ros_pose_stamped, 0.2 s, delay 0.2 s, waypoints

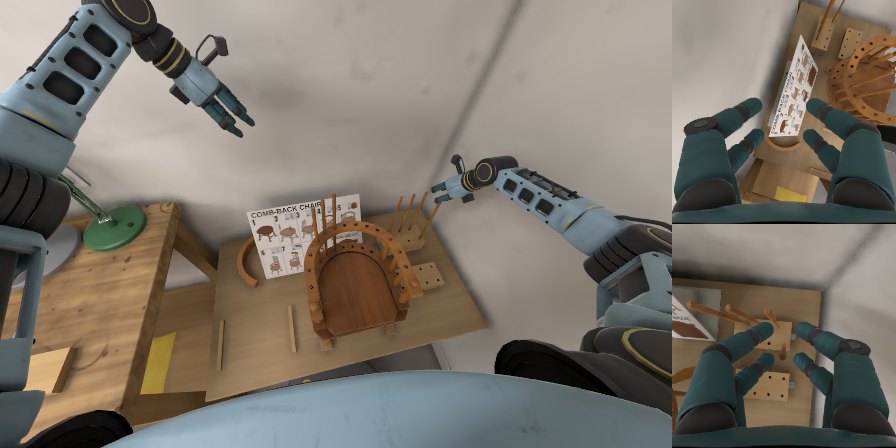R 599 -441 330, 47 9 -88, 18 -98 0, 20, tips 19 -18 131, 19 18 131, -19 18 131, -19 -18 131. L 646 140 616, 17 -45 -88, -93 -37 0, 42, tips 18 29 131, 19 -29 131, -19 -29 131, -19 29 131. Base. Head -8 54. Camera 127 -11 896, 58 -8 -81, -14 -99 0
right_pose: {position: {x: 0.5992, y: -0.4407, z: 0.3296}, orientation: {x: -0.965, y: -0.086, z: -0.246, w: 0.022}}
right_gripper: {position: 0.0198}
right_thumb: {thumb_x: 0.0186, thumb_y: -0.0175, thumb_z: 0.1308}
right_index: {index_x: 0.0186, index_y: 0.0185, index_z: 0.1311}
right_middle: {middle_x: -0.0186, middle_y: 0.0180, middle_z: 0.1309}
right_ring: {ring_x: -0.0186, ring_y: -0.0183, ring_z: 0.1312}
left_pose: {position: {x: 0.6456, y: 0.1396, z: 0.6159}, orientation: {x: 0.801, y: -0.545, z: 0.203, w: 0.140}}
left_gripper: {position: 0.0420}
left_thumb: {thumb_x: 0.0185, thumb_y: 0.0290, thumb_z: 0.1310}
left_index: {index_x: 0.0186, index_y: -0.0292, index_z: 0.1309}
left_middle: {middle_x: -0.0186, middle_y: -0.0293, middle_z: 0.1308}
left_ring: {ring_x: -0.0186, ring_y: 0.0290, ring_z: 0.1310}
base: {forward: 0.0000, left: 0.0000, turn_left: 0.000}
head: {pan: -0.139, tilt: 0.948}

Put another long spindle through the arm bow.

right_pose: {position: {x: 0.5975, y: -0.4384, z: 0.3076}, orientation: {x: -0.965, y: -0.086, z: -0.246, w: 0.023}}
right_gripper: {position: 0.0214}
right_thumb: {thumb_x: 0.0186, thumb_y: -0.0188, thumb_z: 0.1308}
right_index: {index_x: 0.0186, index_y: 0.0189, index_z: 0.1313}
right_middle: {middle_x: -0.0186, middle_y: 0.0185, middle_z: 0.1308}
right_ring: {ring_x: -0.0186, ring_y: -0.0182, ring_z: 0.1312}
left_pose: {position: {x: 0.6458, y: 0.1406, z: 0.6157}, orientation: {x: 0.802, y: -0.547, z: 0.199, w: 0.136}}
left_gripper: {position: 0.0422}
left_thumb: {thumb_x: 0.0185, thumb_y: 0.0298, thumb_z: 0.1310}
left_index: {index_x: 0.0186, index_y: -0.0297, index_z: 0.1308}
left_middle: {middle_x: -0.0186, middle_y: -0.0298, middle_z: 0.1308}
left_ring: {ring_x: -0.0186, ring_y: 0.0300, ring_z: 0.1304}
base: {forward: 0.0008, left: 0.0001, turn_left: 0.000}
head: {pan: -0.131, tilt: 0.950}
